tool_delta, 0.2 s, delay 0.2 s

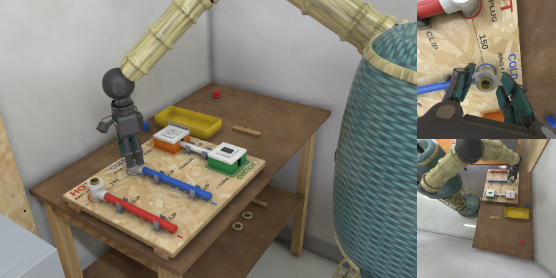R -249 644 1027, 3 100 1, -43 0 90, 55. Base. Camera 739, -2 50 87, 100 3 0

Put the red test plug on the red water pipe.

R493504479500500500501 B500500500
